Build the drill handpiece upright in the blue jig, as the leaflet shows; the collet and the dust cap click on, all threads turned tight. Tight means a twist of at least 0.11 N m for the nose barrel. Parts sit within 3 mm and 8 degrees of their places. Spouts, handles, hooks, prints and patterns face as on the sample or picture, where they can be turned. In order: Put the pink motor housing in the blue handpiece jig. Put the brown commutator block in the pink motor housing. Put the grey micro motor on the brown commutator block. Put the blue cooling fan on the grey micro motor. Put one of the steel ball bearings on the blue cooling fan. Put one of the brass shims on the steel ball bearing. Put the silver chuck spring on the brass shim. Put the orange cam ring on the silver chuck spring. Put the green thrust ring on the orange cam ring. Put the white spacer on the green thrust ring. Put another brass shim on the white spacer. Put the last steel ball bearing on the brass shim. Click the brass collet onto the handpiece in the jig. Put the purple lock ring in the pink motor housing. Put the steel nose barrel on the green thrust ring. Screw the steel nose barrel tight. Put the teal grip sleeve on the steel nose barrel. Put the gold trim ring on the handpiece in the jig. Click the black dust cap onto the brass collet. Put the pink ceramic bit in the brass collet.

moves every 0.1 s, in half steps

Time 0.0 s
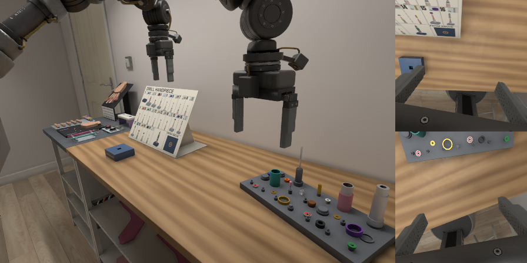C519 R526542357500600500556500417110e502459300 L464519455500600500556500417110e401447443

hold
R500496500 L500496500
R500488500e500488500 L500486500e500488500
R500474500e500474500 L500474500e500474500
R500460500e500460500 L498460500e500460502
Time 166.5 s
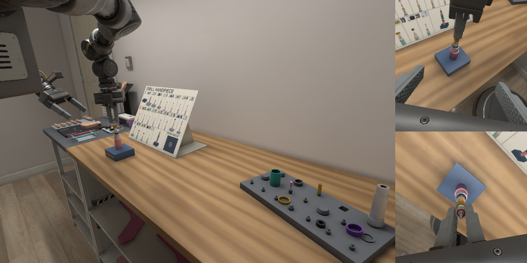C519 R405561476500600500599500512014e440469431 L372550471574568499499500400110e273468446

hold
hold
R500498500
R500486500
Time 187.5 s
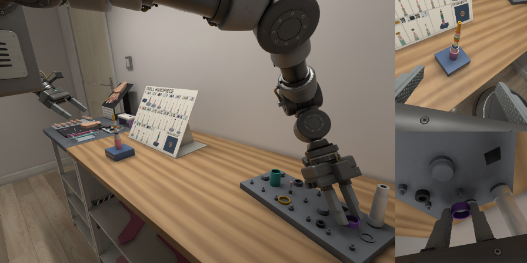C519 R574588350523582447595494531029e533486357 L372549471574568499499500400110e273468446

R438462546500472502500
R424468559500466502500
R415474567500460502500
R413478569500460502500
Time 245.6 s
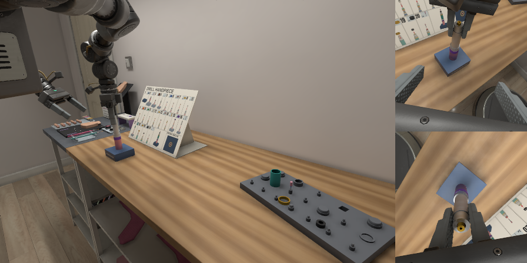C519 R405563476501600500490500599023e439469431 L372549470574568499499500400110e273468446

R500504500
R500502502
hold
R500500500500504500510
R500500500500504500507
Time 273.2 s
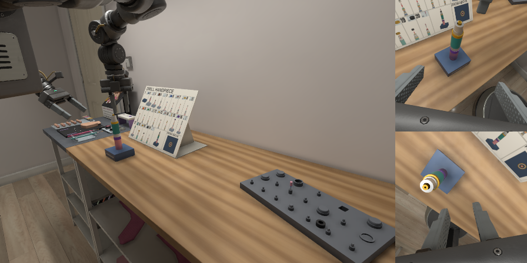C519 R421549464500600500599499513036e464459428 L372549471574568499499500400110e273468446

R593526426
R593524428498496500500e602506462
R593524428
R593524428498496500500
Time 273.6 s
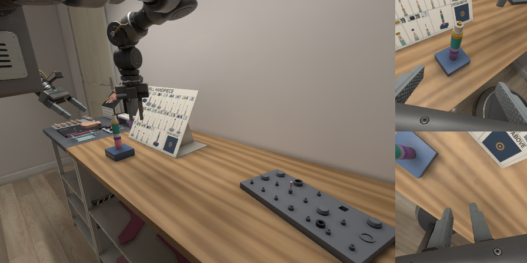C519 R439554450500600500599500516026e486461420 L372549471574568499499500400110e273468446

R593526428
R595526428500496500500
R595526428e583508435
R595526428500496498500
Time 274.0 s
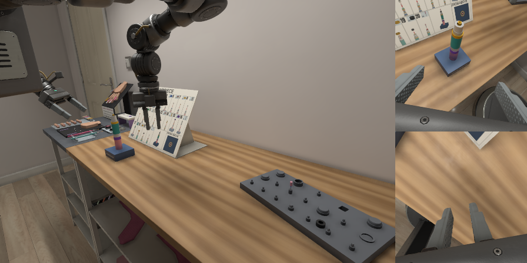C519 R457560435500600500598500518026e504464408 L372549471574568499499500400110e273468446

R593524428
R593524428498496500500
R595524428498496500500
R595526428
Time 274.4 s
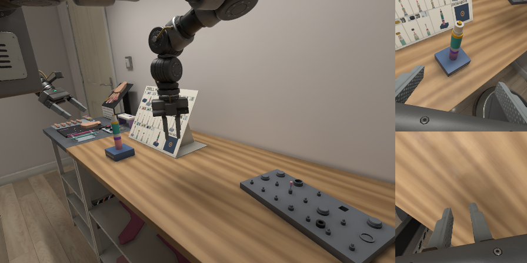C519 R476564421500600500598500520026e520466391 L372549471574568499499500400110e273468446

R595526428500496500500
R593524428500496500500e554508396
R593524428
R593524429500496498500
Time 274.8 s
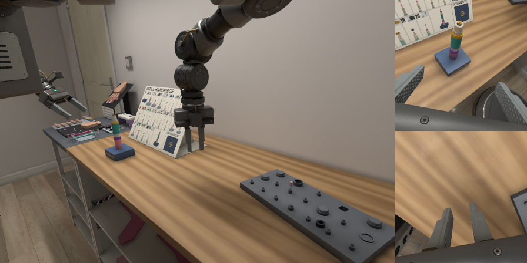C519 R494569407500600500597500523026e531469370 L372549471574568499499500400110e273468446

R593524428
R593524428500496500500
R593526428
R593526428500496500500
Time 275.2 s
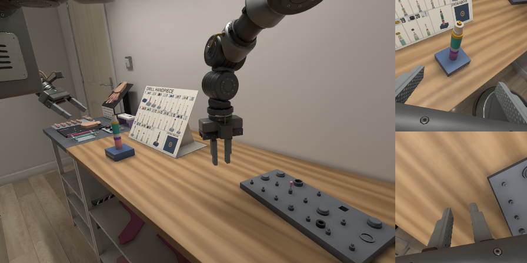C519 R512574392500600500597500525026e537471348 L372549471574568499499500400110e273468446

R593524428
R595524428500496498500
R593524429
R593524429500496500500
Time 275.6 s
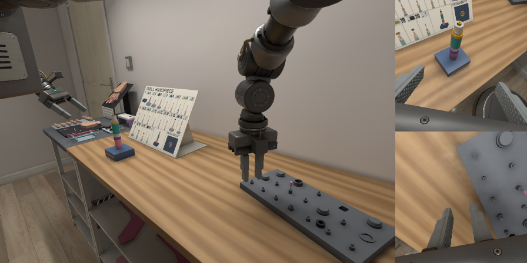C519 R531579378500600500596500527026e537472330 L372549471574568499499500400110e273468446

R595524428498496500500
R593524428
R593524429500496498500
R587522433
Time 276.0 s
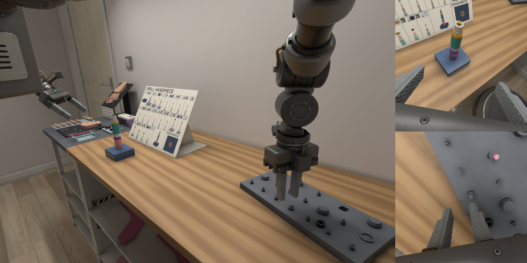C519 R549584364500600499596500530026e536472321 L372549471574568499499500400110e273468446

R574518445
R556514458500498498500
R535510473
R519506485
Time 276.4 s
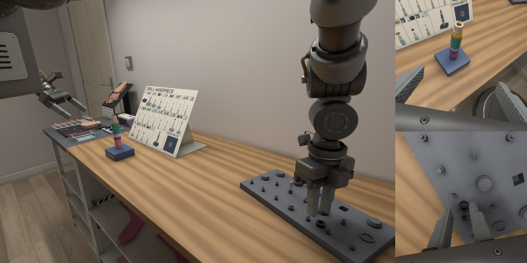C519 R561587354500600500595500531026e536473320 L372549471574568499499500400110e273468446

R508502494500500500500
hold
hold
hold
R500508500
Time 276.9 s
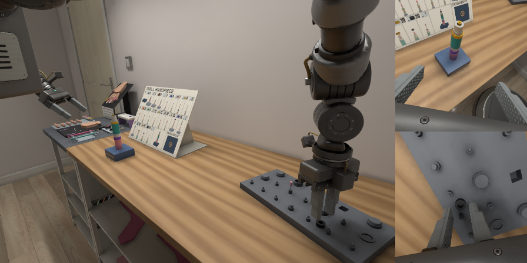C519 R562588354500600500595500531026e536473320 L372549471574568499499500400110e273468446

R498518500
R498526500
R498530500
R500524498
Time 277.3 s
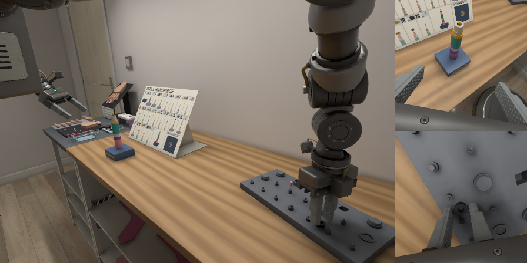C519 R562592354500600499595500531026e536474324 L372549471574568499499500400110e273468446

R500516500
hold
hold
hold
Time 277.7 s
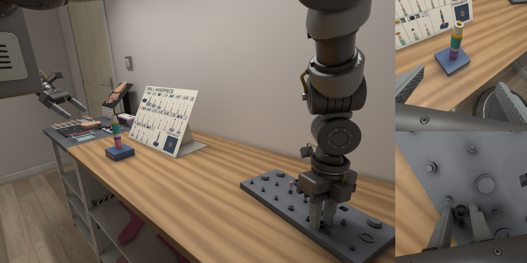C519 R562594354500600500595500531026e536475325 L372549471574568499499500400110e273468446

R500500500500498500474
hold
hold
hold
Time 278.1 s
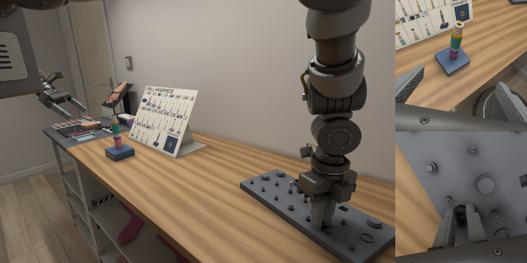C519 R562594354500600500595500532017e536475325 L372549471574568499499500400110e273468446

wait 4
R498486502
R494470504
R477450515500502500500
R459438530
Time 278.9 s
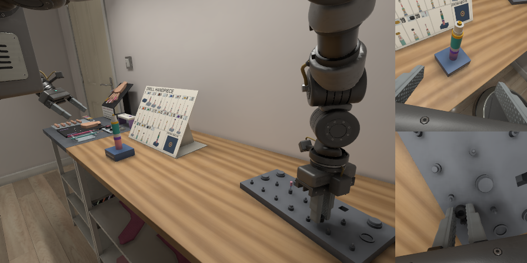C519 R560589355501600500595500532017e536473321 L372549471574568499499500400110e273468446

R436442550500504500500
R420454563
R409470569500504502500
R407476572
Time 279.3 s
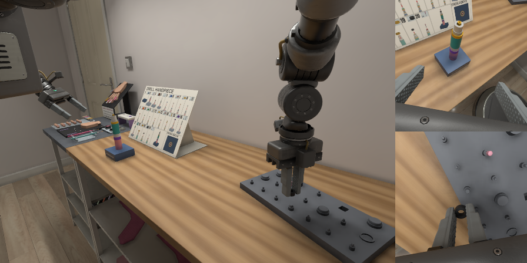C519 R546580366501600500596499529017e536472320 L372549471574568499499500400110e273468446

R407478572500504502500
R407478572
R405478572500504500500
R405478570
